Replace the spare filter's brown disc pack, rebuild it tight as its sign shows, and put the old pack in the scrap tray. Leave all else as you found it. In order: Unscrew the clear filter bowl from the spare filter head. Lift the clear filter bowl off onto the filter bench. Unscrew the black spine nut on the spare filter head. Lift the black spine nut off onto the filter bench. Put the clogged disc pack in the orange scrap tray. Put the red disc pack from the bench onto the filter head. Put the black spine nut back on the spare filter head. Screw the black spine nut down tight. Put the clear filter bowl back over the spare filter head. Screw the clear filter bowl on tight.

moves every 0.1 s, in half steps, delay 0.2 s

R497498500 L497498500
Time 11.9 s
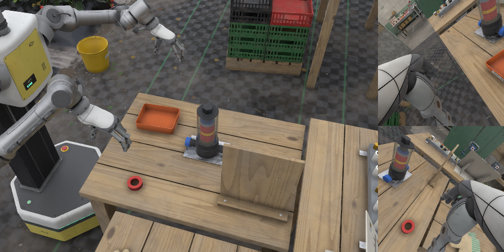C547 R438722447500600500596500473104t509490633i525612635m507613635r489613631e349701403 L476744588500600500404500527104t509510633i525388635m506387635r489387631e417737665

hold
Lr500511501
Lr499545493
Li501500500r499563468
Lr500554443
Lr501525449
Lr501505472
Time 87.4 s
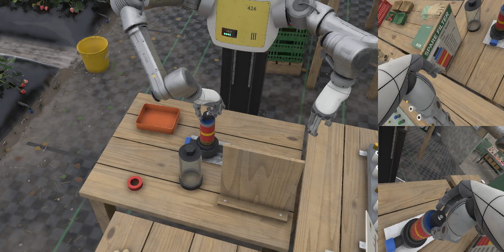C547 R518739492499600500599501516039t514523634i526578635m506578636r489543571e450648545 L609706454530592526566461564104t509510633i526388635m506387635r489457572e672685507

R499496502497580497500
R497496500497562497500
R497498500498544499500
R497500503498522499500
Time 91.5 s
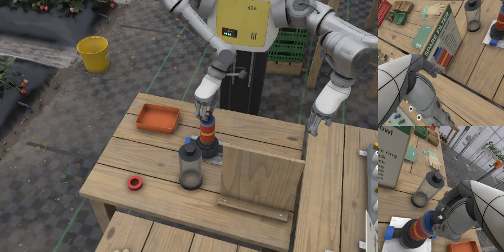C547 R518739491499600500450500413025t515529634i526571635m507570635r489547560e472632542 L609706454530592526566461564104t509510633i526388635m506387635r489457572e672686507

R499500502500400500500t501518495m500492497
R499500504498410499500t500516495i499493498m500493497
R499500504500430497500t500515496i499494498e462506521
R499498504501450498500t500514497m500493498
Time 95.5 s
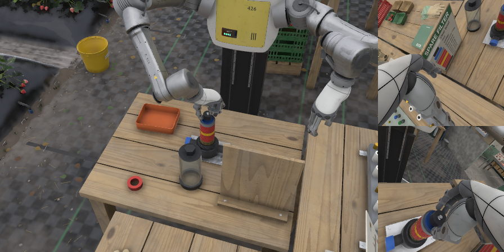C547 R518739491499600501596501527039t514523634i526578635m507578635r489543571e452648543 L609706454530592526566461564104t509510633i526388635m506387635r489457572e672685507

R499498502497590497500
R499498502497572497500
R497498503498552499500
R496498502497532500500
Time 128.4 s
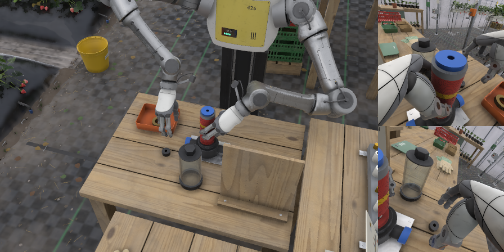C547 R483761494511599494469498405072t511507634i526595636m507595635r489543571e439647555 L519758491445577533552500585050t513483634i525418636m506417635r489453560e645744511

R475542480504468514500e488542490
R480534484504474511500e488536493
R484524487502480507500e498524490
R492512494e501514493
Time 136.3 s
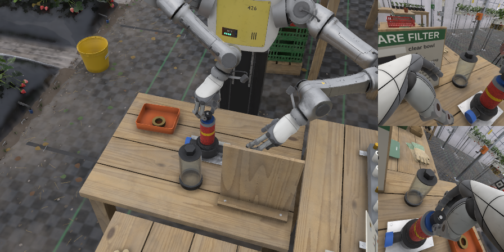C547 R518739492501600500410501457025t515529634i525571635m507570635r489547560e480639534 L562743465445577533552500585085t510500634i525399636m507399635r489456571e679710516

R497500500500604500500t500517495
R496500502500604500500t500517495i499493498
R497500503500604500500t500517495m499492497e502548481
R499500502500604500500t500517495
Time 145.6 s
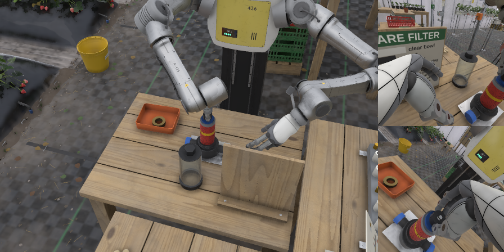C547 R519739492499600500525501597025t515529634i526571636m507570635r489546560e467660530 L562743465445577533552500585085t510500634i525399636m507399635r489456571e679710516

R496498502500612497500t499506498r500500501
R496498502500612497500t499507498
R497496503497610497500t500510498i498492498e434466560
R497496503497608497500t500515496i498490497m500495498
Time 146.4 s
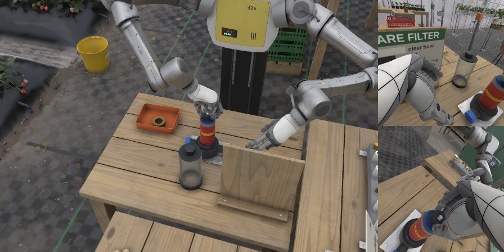C547 R518739491499600501596501472025t515530634i526571636m507570635r489546561e444645551 L562743465445577533552500585085t510500634i525399636m507399635r489456571e679710516

R497498503498522499500t500516496
R499498502500508500500t500515496m500495499
Rt500514496
Rt500511497i499491497m500497499
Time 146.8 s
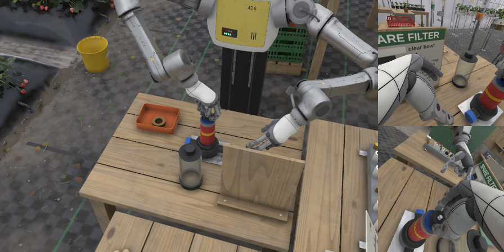C547 R518739491500600500585500448025t515530634i526571636m507570635r489546560e445640553 L562743465445577533552500585085t510500634i525399636m507399635r489456571e679710516

Rt500507499i499494499m500498500
R497498503500498500500t500502500i500498500m500499500
R497498503500492500500t500501500i500501500m500501500
R497500503500482500500t500500499
R499500504500470500500t500499500i499501500
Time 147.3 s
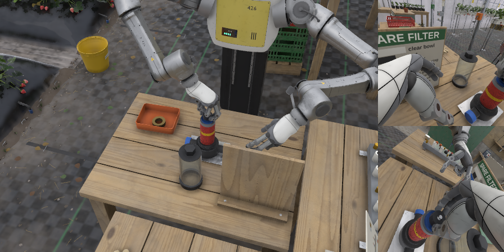C547 R518739491500600500586500449027t515528634i526572636m507571636r489546560e445641553 L562743465445577533552500585085t510500634i525399636m507399635r489456571e679710516

R500498503500448500500t500499500m500501500
R500498503500426500500t500497500i500503500m500503500
R499500502500410500500t499495500i500506500m500507500r500499503
R499500502500400500500i500505499r500499506
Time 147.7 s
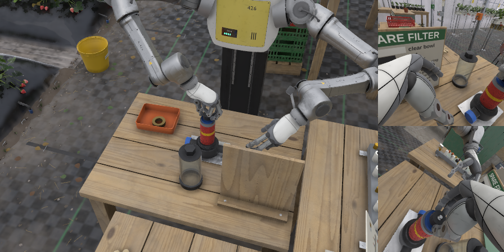C547 R518739491500600500598500478030t515527634i526574636m507573635r489546560e443649549 L562743465445577533552500585085t510500634i525399636m507399635r489456571e679710516

R500498503500396500500t500498500m500504500r500499507
R500498503500394500500m500501500r500499506e577532436
R500498503502394501500r500499505
R502498501500394503500r500498504
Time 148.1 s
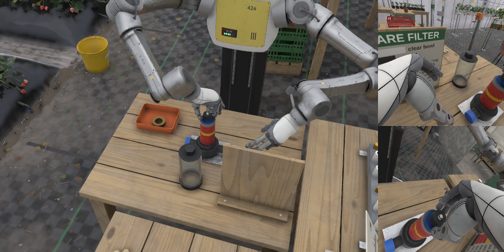C547 R518739491500600499585500552040t514523634i526579635m507579635r489545566e453659538 L561743465445577533552500585085t510500634i525399636m507399635r489456571e679710516

R502498501500394503500
R500498503500394503500i500499500e591502463
R500498503500394503500
R501498506499392504500
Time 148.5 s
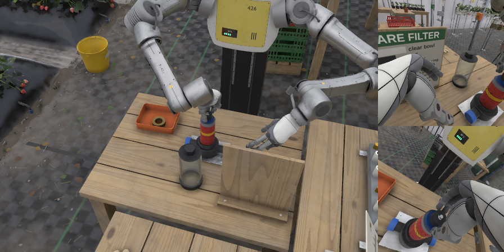C547 R518739491501600500521500598040t514523634i526579635m507579635r489543571e471661529 L562743465445577533552500585085t510500634i525399636m507399635r489456571e679710516

R500498503497394503500
R500498503499394502500e551464500
R497498503499394502500
R499498502499394502500
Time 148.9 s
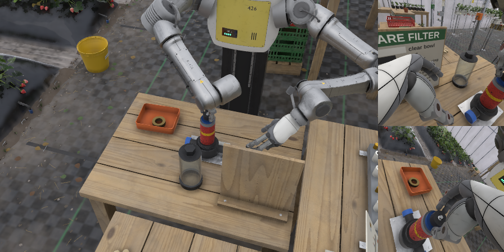C547 R518739491501600500444501583039t514523634i526578635m507579635r489543571e482655527 L562743465445577533552500585085t510500634i525399636m507399635r489456571e679710516

R500496503499392502500
R500496503497394500500
R499498502497394500500e486454524
R497498503497394500500
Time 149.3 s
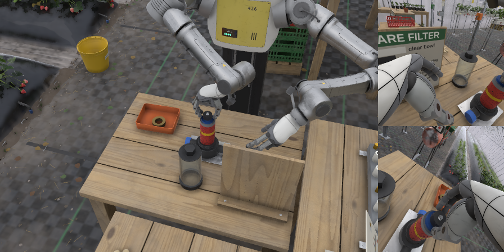C547 R518739492500600501401500516039t514523634i526578635m507579635r489543571e483645531 L562743465445576533552500585085t510500634i525399636m507399635r489456571e679710516

R499496504499394502500
R499498504500394500500
R499498502498396499500e427482536
R497498503500396497500
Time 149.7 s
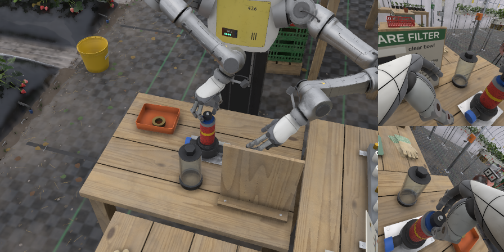C547 R518739491499600500421500439039t514523634i526578635m507579635r489543571e474638537 L562743465445576533552500585085t510500634i525399636m507399635r489456571e679710516

R499498504501394498500
R499498504500396497500e414508546
R499498504500408497500
R499498504500420497500
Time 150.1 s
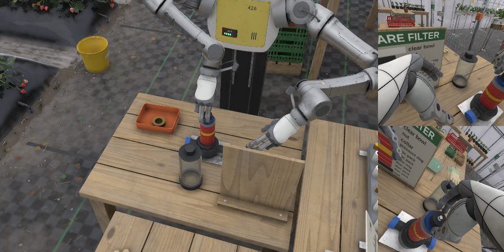C547 R518739491499600501489501401039t514523634i526578635m507579635r489543571e456637547 L562743465445577533552500585085t510500634i525399636m507399635r489456571e679710516

R499498502500440497500
R497498500500458497500e476512511
R499498502500478497500
hold
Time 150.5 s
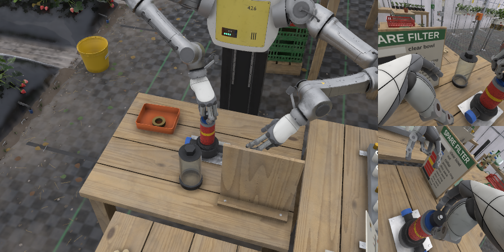C547 R518739492498600500542501409039t514523634i526578635m507579635r489543571e448638552 L562743465445577533552500585085t510500634i525399636m507399635r489456571e679710516

hold
R499500504500502497500t500501500i500499500m500498500
Rt501504500i500496500m500495500
R497500503501504498500m500495500
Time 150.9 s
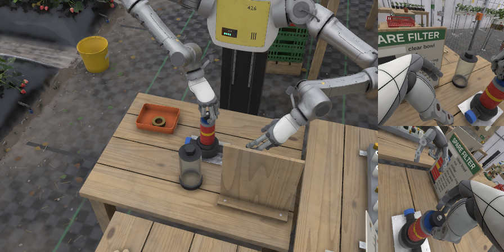C547 R518739491499600500548500412039t514523634i526578635m507579635r489543571e447639553 L562743465445577533552500585085t510500634i525399636m507399635r489456571e679710516

Rt501504500i500496500m500495500
R500498503500510500500t500503500i500496500m500496500
R500498503500520500500t500503500m500497500
R501500506500540500500t500499500i500501500m500499500
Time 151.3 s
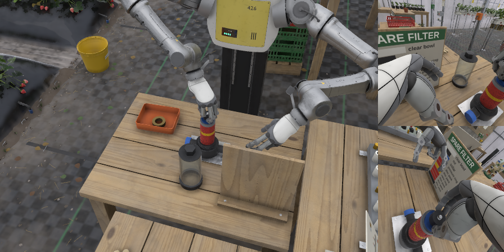C547 R518739491500600500545500411030t515527634i526573635m507573635r489543571e447638552 L562743465445577533552500585085t510500634i525399636m507399635r489456571e679710516

R499498504500560500500t501515496i499494498m500493497r500501499
R500498503499584502500t503529490i498486496m499486494r500500497e559488465
R502498501500602503500t504534487i498483495m499484493
R502496501500608503500t503531488i498485495m499486494r500500497e594494450
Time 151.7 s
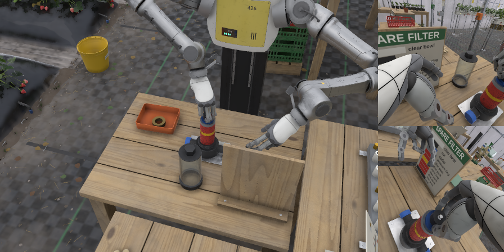C547 R518740492501600501510501401026t515529634i525572635m507570635r489544570e455636548 L562743465445577533552500585085t510500634i525399636m507399635r489456571e679710516

R502496501499608502500t503530489r500500497
R500496500499610502500t502527491i498487497m500488496r500500497
R500496500502610501500t502523493i499490498m500490497r500500497e578524458
R500496500502608501500t501519494i499492498m500493497r500501497
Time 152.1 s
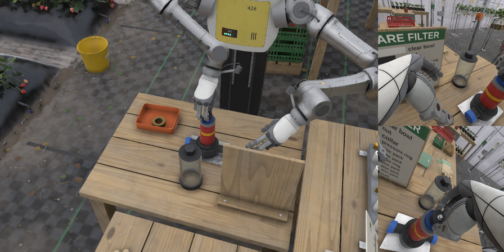C547 R518740492501600500435501424024t515530634i525570635m506569634r489543566e473637538 L562743465445577533552500585085t510500634i525399636m507399635r489456571e679710516

R500498500502610501500t500515496i499494498m500494498r500501497
R498498499502610501500t500511497i499496498m500496498r500501497
R498498499502610501500t500508498i499497499m500497499r500501498
R497498500500608500500t500508499m500498499e513548477
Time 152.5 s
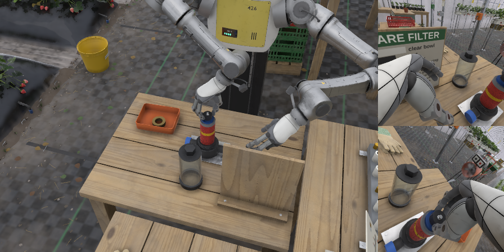C547 R518739492501600500400501497025t515529634i525571635m506569635r489544563e484645531 L562743465445577533552500585085t510500634i525399636m507399635r489456571e679710516

R497498500500608500500t500511497i500495499m500495498r500502499
R497498500500610500500t500517495i499493498m500493497
R497498500500610497500t500516495
R496496502500610497500t500516496i499491498m500492497e454536499
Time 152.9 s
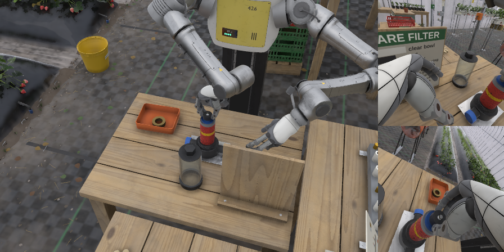C547 R519739492500600500430500571025t515529634i526571635m506570635r489546561e483655527 L562743465445577533552500585085t510500634i525399636m507399635r489456571e679710516

R496496502501610498500t500517496m500491497
R496496502501610498500t500518495i499490498
R496496502500610497500t500518495i499491498
R495496503500610497500t500516496i499492498m500493497e418498534
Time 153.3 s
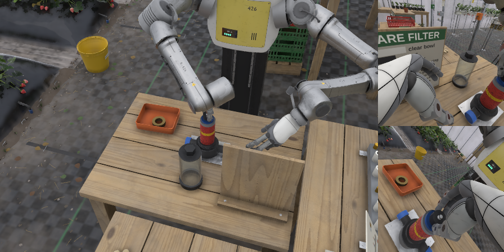C547 R519740491500600500505500600025t515530634i526571635m507570635r489547560e471660529 L562743465445577533552500585085t510500634i525399636m507399635r489456571e679710516

R495496503500610497500t500513497i499493498m500494498
R497496503498610499500t499511497i499495498m500495498
R496496505500610497500t499510498i499495499
R496496505500610497500t499509498i499496499m500496499
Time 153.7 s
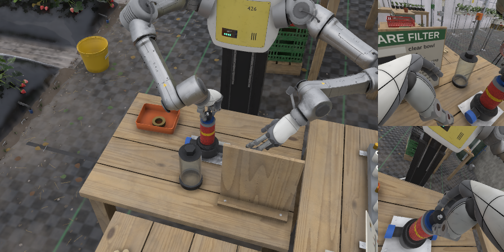C547 R519740491499600500577500564025t515529634i526571635m507570635r489547560e453657538 L562743465445576533552500585085t510500634i525399636m507399635r489456571e679710516

R497496503500608497500t499510498e452458556
R497496503498598499500t499510498
R499496504498582499500t499509498
R499498504498562499500t499508498i499496499
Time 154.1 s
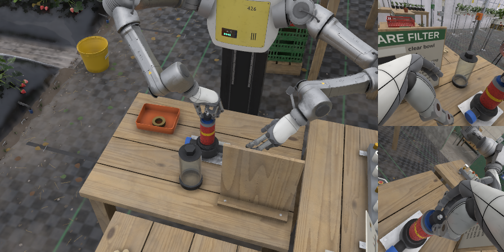C547 R518740491500600501599501488026t515529634i526571635m507570636r489547560e443648550 L561743465445577533552500585085t510500634i525399636m507399635r489456571e679710516

R497498503498544499500t499508498m500497498
R499498504498524499500t499508498i499497499m500497499
R499498504t499508498
Rt499510498i500496499m500496499
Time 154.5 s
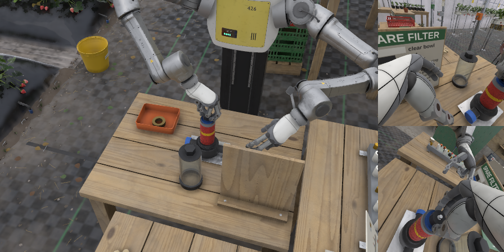C547 R518740491500600501586500448026t515529634i526571635m507570635r489547560e445640553 L562743465445577533552500585085t510500634i525399636m507399635r489456571e679710516

Rt499512497i500494499m500494498
Rt500509498i500495499m500496498
R499498504500496500500t500503500i499499500m500499500
R499498504500492500500t500499500i499501500m500501500
R499498504500482500500
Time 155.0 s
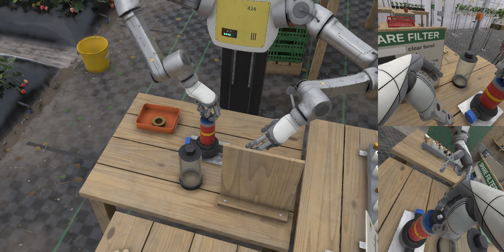C547 R518740491500600500585500448025t515529634i526571635m507570635r489547560e445641553 L562743465445577533552500585085t510500634i525399636m507399635r489456571e679710516

R500500503498470499500t500499500i500501500m500501500
R499500502498448499500t500499500i500501500m500501500
R497498500500426500500t500497500i500504500m500503500
R499498502500410500500t499495500i500505500m500508500r500499503
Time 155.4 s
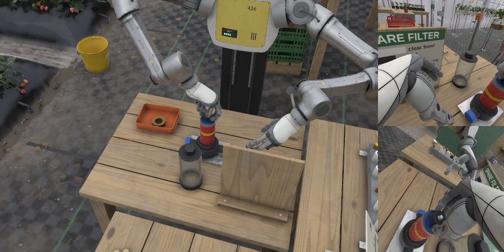C547 R519740492501600500593499464029t515527634i525573636m507572636r489547560e442647551 L562743465445577533552500585085t510500634i525399636m507399635r489456571e679710516

R500500503500400500500t499497500i500505500m500507499r500499506
R500500503500394500500i500502500m500504500r500499506
R500498503500394500500r500499506
R502498501499394502500m500499500r500498505e587522439
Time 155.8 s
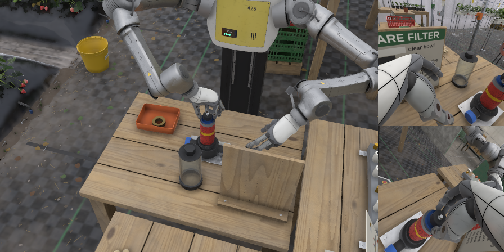C547 R518740492501600500594500534040t514523634i525578636m507579635r489545565e449658541 L561743465445577533552500585085t510500634i525399636m507399635r489456571e679710516

R502498501500394503500
R500498503500394503500r500499502
R500498503500394503500
R500498503499394502500r500500501e583492474
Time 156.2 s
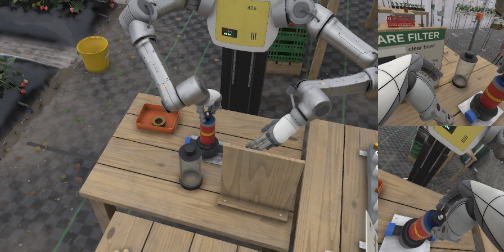C547 R518740491501600500540500592039t514523634i525578636m507579635r489544570e466661530 L562743465445577533552500585085t510500634i525399636m507399635r489456571e679710516

R500498503499394502500
R500498503497394503500
R500498503497394503500e552464499
R497498503497394503500
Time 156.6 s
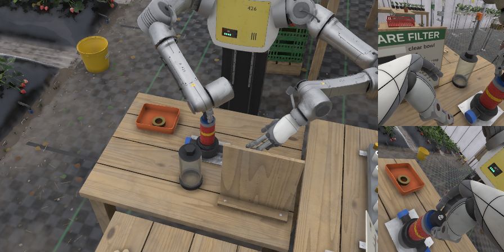C547 R518740491502600501462500592039t514523634i525578636m507579635r489543571e480658527 L562743465445577533552500585085t510500634i525399636m507399635r489456571e679710516

R497496503499394502500
R499496502497394500500
R499498502497394500500e496454520
R500498503499392502500
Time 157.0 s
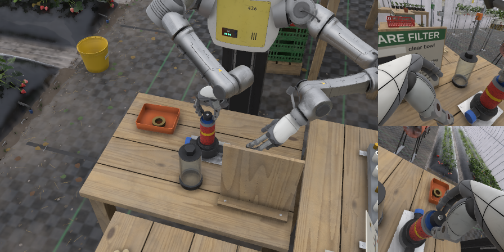C547 R518740492501600501407501536039t514523634i525578636m507579635r489543571e484648529 L562743465445576533552500585085t510500634i525399636m507399635r489456571e679710516

R499496504499394502500
R499496504498394499500
R499498504498394499500e441472535
R497498503498394499500
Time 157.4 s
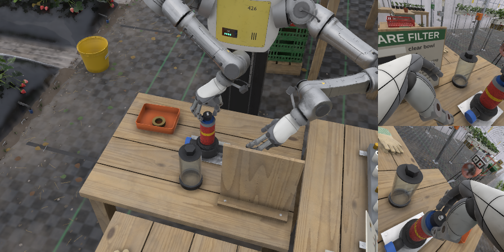C547 R518740491500600501410500457039t514523634i525578636m507579635r489543571e477639535 L562743465445576533552500585085t510500634i525399636m507399635r489456571e679710516

R500498503498396499500
R499498504500396497500e411502544
R497498503500396497500
R497498503500406497500
